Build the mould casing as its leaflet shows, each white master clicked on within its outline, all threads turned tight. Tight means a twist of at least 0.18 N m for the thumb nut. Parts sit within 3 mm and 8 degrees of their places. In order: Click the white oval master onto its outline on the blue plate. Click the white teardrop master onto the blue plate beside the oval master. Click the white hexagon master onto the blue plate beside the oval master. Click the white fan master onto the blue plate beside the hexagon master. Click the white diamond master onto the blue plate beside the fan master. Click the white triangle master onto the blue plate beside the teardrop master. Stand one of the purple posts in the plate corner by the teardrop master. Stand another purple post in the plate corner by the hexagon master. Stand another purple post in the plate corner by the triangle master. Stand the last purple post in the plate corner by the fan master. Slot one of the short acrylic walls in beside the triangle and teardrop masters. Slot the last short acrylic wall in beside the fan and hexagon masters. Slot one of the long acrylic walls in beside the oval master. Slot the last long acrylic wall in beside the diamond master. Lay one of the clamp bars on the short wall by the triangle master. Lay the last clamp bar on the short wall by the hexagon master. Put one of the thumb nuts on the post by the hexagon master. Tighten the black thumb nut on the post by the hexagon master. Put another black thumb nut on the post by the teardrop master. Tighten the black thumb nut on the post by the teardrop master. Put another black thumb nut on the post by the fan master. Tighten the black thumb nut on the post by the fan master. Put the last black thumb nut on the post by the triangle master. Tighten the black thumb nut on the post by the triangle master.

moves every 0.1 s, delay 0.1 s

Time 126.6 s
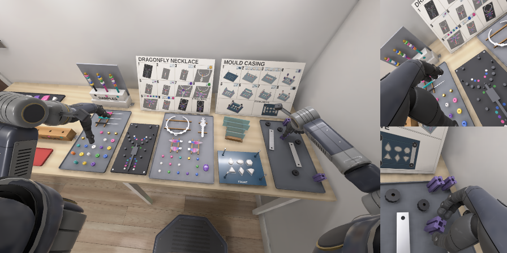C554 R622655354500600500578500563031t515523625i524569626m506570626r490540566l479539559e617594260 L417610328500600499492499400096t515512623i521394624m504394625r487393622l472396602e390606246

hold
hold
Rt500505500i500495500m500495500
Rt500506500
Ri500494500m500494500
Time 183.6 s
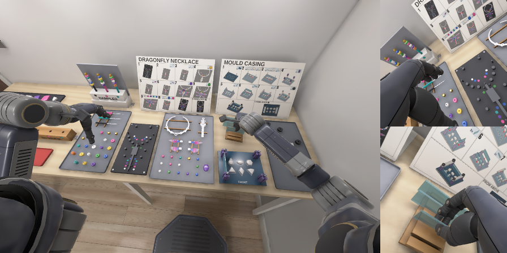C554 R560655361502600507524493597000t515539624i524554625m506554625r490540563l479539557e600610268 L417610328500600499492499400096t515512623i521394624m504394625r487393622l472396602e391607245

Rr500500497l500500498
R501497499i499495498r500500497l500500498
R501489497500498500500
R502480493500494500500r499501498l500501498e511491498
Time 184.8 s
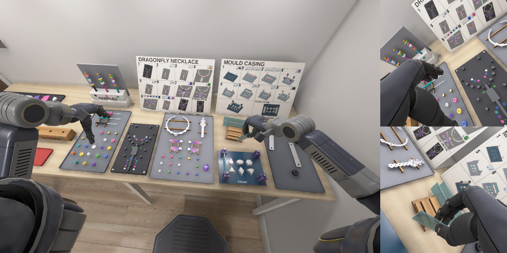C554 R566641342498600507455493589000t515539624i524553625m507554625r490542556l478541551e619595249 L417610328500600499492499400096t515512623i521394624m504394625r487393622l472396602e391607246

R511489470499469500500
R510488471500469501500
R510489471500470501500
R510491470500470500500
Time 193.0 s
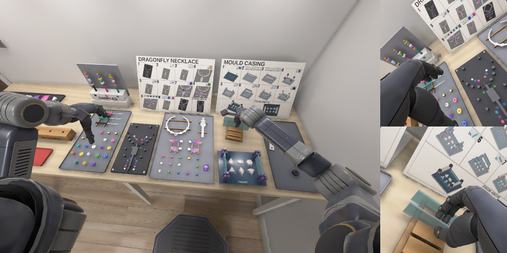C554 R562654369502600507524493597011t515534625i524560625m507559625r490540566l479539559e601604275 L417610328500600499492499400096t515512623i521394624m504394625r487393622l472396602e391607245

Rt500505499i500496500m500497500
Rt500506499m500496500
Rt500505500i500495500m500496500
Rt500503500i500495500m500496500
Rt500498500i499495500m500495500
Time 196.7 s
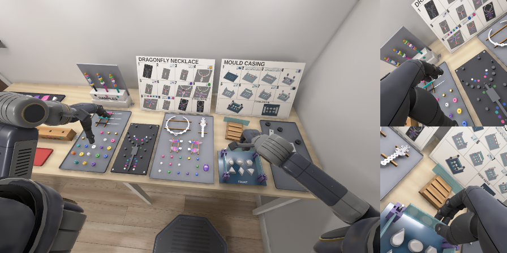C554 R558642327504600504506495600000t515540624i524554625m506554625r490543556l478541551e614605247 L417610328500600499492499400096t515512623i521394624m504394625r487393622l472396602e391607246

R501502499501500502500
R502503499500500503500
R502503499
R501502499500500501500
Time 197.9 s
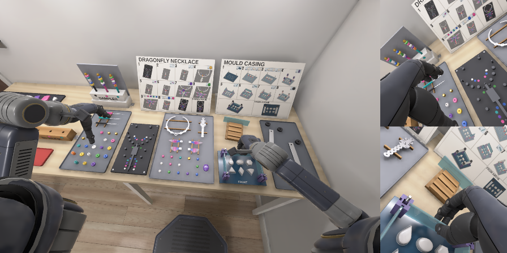C554 R558653327501600505506495600000t515540624i524554625m506554625r490543556l478541551e612608241 L417610328500600499492499400096t515512623i521394624m504394625r487393622l472396602e391607246

hold
R500501499
R500500499
hold
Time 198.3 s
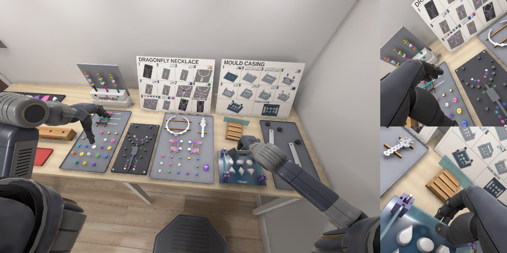C554 R559653327501600505507495600000t515540624i524554625m506554625r490543556l478541551e612608241 L417610328500600499492500400096t515512623i521394624m504394625r487393622l472396602e391607246

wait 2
Rt500508497i499496498m499496498
Rt500503499i499498499m500498499
Rt500499500i500501500m500501500
R501500499t500498500i500502500m500502500
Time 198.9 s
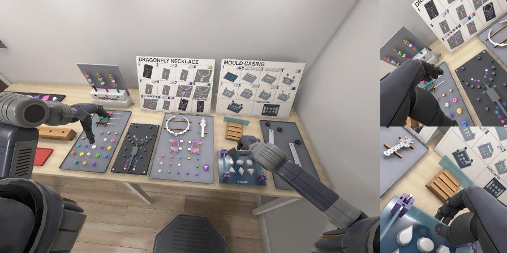C554 R558653327501600505506495600000t515539624i524554625m506554625r490543556l478541551e612608241 L417610328500600499492499400096t515512623i521394624m504394625r487393622l472396602e391607246

Rt500497500i500503500m500503500
Rt500497500i500504500m500504500
Ri500504500r500500501l500500501
Rr500498504l500499503
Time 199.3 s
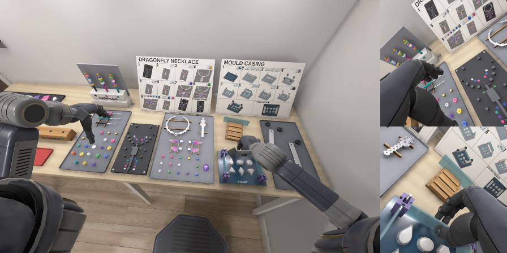C554 R559654327501600505507495600005t515537624i524556625m506557625r490543556l478541551e612608241 L417610328500600499492499400096t515512623i521394624m504394625r487393622l472396602e391607246

R500498499t500499500r500499503
R500490499r500498506l501498505
R500479500r500499505l500500503
R501474508500501500500r500500504l500500503
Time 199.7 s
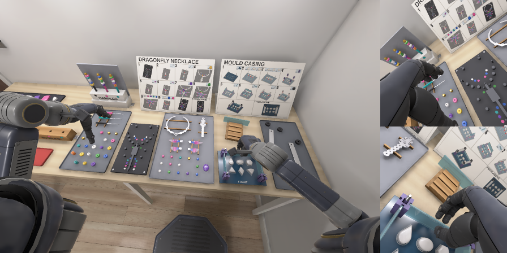C554 R559652327501600505507495600010t515535624i524560625m506559625r490541560l478540554e612608241 L417610328500600499492499400096t515512623i521394624m504394625r487393622l472396602e391607246

R502474519500502500500r500500502l500500502
R504483533501503500500r500500502e498493534
R505495545501504500500l500500501e494493538
R506504551501505500500r500500502l500500501e489495540
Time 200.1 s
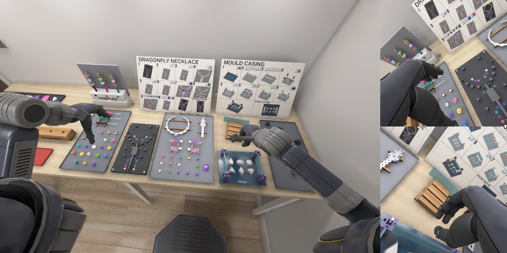C554 R559642336501600505509495599010t515534624i524560625m506560625r490540564l478540558e613605252 L417610328500600500492500400096t515512623i521394624m504394625r487393622l472396602e391607246

R506508553501506500500e487495539
R507509554501506499500e485493539
R507509555502505499500e482491538
R506508550502505500500l501499501e482491534
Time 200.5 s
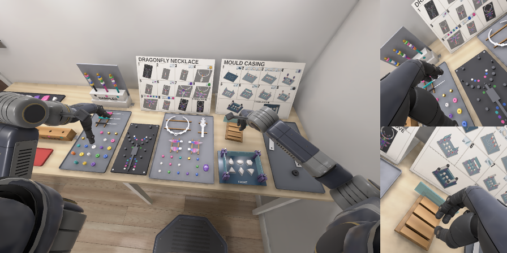C554 R561644356501600505517495598011t515534624i524560625m506560625r490540566l478540559e607602269 L417610328500600499492499400096t515512623i521394624m504394625r487393622l472396602e391607245

R506507541502504500500e483492529
R504504525502503500500
hold
hold
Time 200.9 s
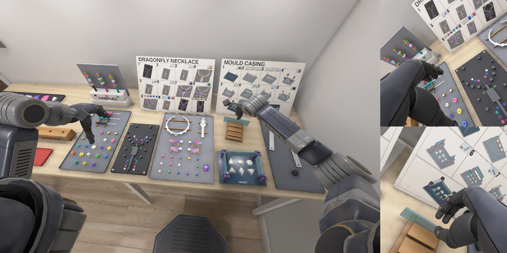C554 R563648377502600506523494597011t515534624i524560625m506560625r490540566l479539560e600598281 L417610328500600499492499400096t515512623i521394624m504394625r487393622l472396602e391607245

R502500498
hold
R501507499500500499500
R501514499
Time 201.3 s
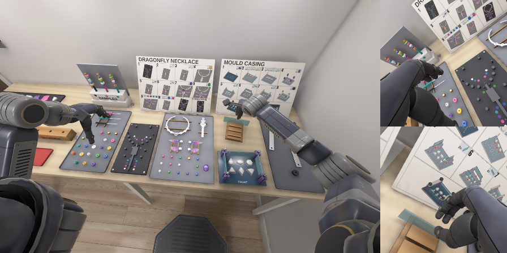C554 R564648377502600507524493597011t515534624i524560625m506560625r490540566l479539560e600599281 L417610328500600500492500400096t515512623i521394624m504394625r487393622l472396602e391607245

R501516499
R501513499
R501507499
R500502498
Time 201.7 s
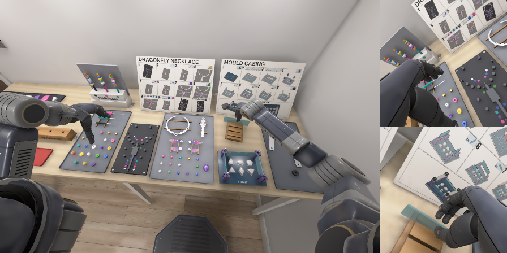C554 R564654377503600507524493597011t515534624i524560625m506560625r490540566l479539560e599601280 L417610328500600499492499400096t515512623i521394624m504394625r487393622l472396602e391607245

hold
Rt500501500i500498500m500498500
Rt500504500i500496500m500495500
Ri500496500
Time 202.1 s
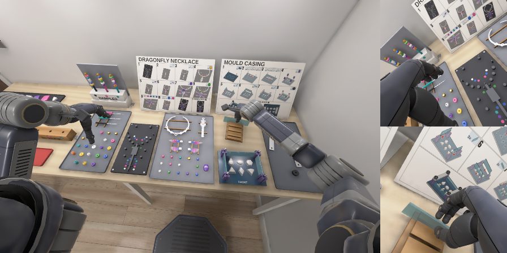C554 R564655377503600507524493597010t515534624i524560625m506559625r490540566l479539560e598601280 L417610328500600499492499400096t515512623i521394624m504394625r487393622l472396602e391607245

Rt500504500i500495500m500495500
Rt500504500i500495500m500495500
Rt500499500i500495500m499500500
R501500499t501503499i499499499m500499499r500500499
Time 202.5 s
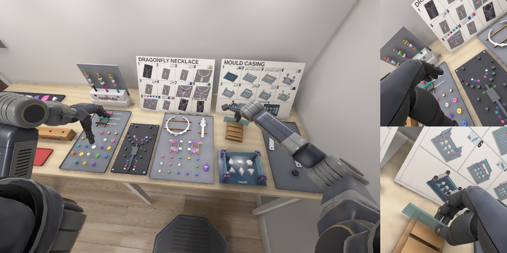C554 R564655377503600507524493597002t515538625i524554626m507554626r490540566l479539560e598601280 L417610328500600499492499400096t515512623i521394624m504394625r487393622l472396602e391607245

Rt501508497i498498499m500497498r500500498l500501498
Rt501514495i498497498m500495497r500500497l501500497
Rt501512496r500500497
Ri499495498m499494498r500500497l501500497
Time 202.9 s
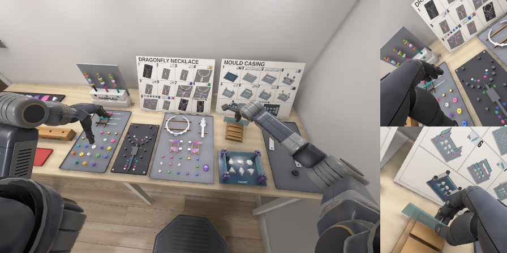C554 R564655377503600507524493597000t515539624i523554625m507554625r490540565l479539558e599601280 L417610328500600499492499400096t515512623i521394624m504394625r487393622l472396602e391607245

Rt501510497r500500497
Rr500500497l500500498
R500499499r500500497l500500498
R500492497
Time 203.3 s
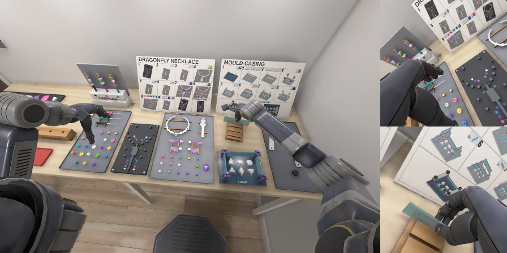C554 R564655377503600507524493597000t515539624i523554625m506553625r491540561l479539555e599601280 L417610328500600499492499400096t515512623i521394624m504394625r487393622l472396602e391607245

R500482493500499500500m500495497r500501497l500501498
R499477481500498500500e513495490
R497478467500498500500e517499482
R497480457500498500500r499501498l500501499e518503474
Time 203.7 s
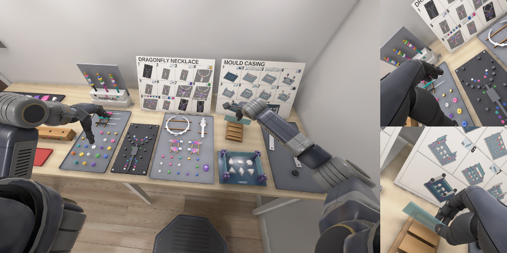C554 R564649373503600507522493597000t515539624i523554625m506553625r491541558l479540553e602600278 L417610328500600499492499400096t515512623i521394624m504394625r487393622l472396602e391607245

R496483451500497500500e516506469
R495484448499496500500e515506467
R495484446499496500500r500502499l500501499e514505467
R495485446499496500500e512504466
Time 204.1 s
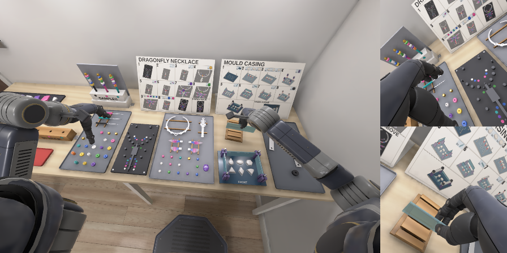C554 R562641353503600508518492598000t515539624i523554625m506553625r490542556l478541552e609603265 L417610328500600499492499400096t515512623i521394624m504394625r487393622l472396602e391607245

R496486447499496500500e510502466
R496490446499496500500e509501463
R495495444499496500500e507501459
R495498443499496500500e506499454
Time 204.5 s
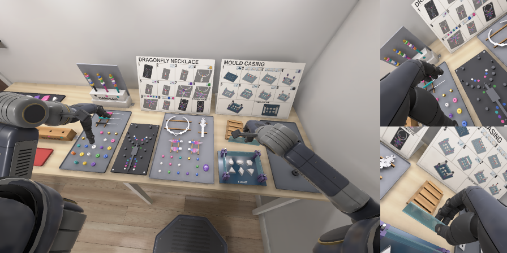C554 R560635330502600508512492599000t515539624i523554625m506553625r490543556l478542551e614604248 L417610328500600499492499400096t515512623i521394624m504394625r487393622l472396602e391607246

R496501442499496500500e506493450
R496503447499497500500e505488453
R496503457499497500500e507481463
R497503474e508483480
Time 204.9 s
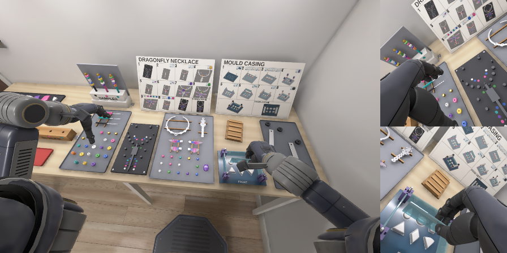C554 R558635306502600508507492599000t515539624i523554625m506553625r490543556l478542551e616602227 L417610328500600499492499400096t515512623i521394624m504394625r487393622l472396602e391607246

R499502490
hold
hold
R500507499499498501500e506490502
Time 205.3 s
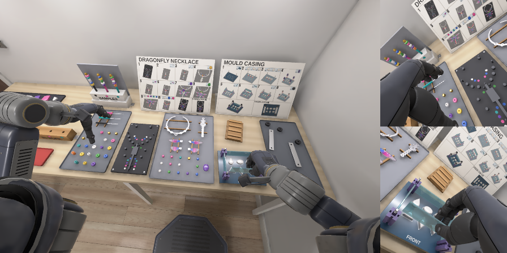C554 R558636300502600507505493600000t515539624i523554625m506553625r490543556l478542551e618597222 L417610328500600499492499400096t515512623i521394624m504394625r487393622l472396602e391607246

R500513499499497501500e510483505
R500512499499498499500e506491507
R499509499500499497500e500502508
R499507499t500510497i500496499
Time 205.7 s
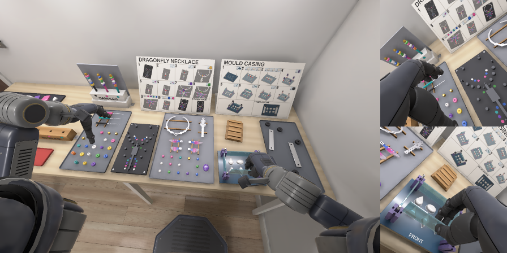C554 R558640300502600506502494600000t515539624i523554625m506553625r490543556l478542551e621593224 L417611328500600500492500400096t515512623i521394624m504394625r487393622l472396602e391607246

R500505499500500499500
R499502499
hold
R500501499500500501500
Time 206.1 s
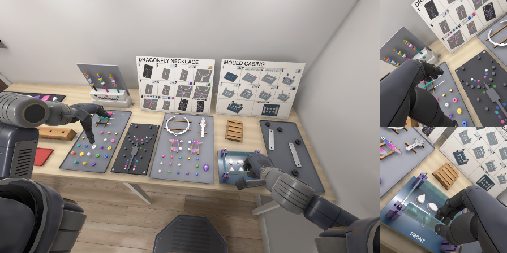C554 R557642300504600506502494600000t515539624i524554626m506553625r490543556l478542551e620595225 L417610328500600499492499400096t515512623i521394624m504394625r487393622l472396602e391607246

R501503499500500502500
R502504499501500502500
R502503499501500502500
hold
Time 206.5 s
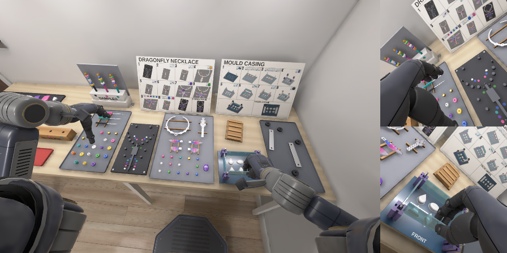C554 R557644300502600506502494600000t515539624i524554626m506553625r490543556l478542551e620594223 L417610328500600499492499400096t515512623i521394624m504394625r487393622l472396602e391607246

hold
R500500499
hold
hold
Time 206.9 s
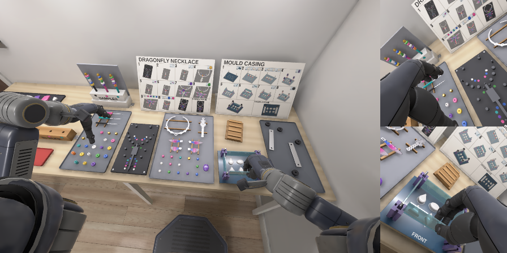C554 R558644300501600506502494600000t515539624i524554626m506553625r490543556l478542551e620593222 L417610328500600499492499400096t515512623i521394624m504394625r487393622l472396602e391607246

R500511499e502497504
R500522499e503496507
R500522499e501500504
R500517499
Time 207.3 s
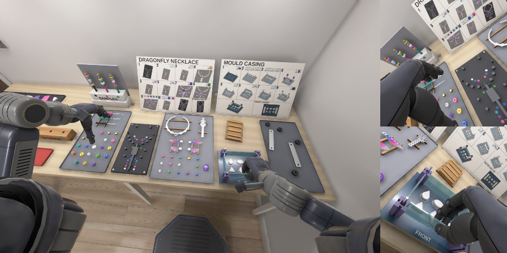C554 R558651300501600506502494600000t515539624i524554626m506553625r490543556l478542551e621593224 L417611328500600499492499400096t515512623i521394624m504394625r487393622l472396602e391607246

R500509499
hold
hold
hold
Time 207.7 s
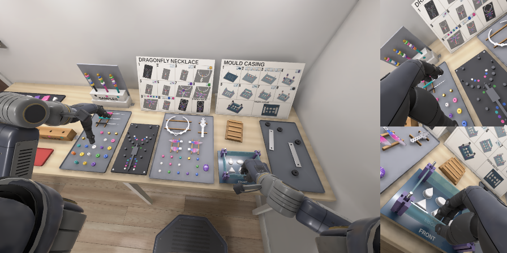C554 R558654300501600507502493600000t515539624i524554626m506553625r490543556l478542551e621594224 L417611328500600500492500400096t515512623i521394624m504394625r487393622l472396602e391607246

Rt500508497i499497498m500496498
Rt500503499i500499499m500499499
Rt500499500i500501500m500501500
Rt500498500i500502500m500502500
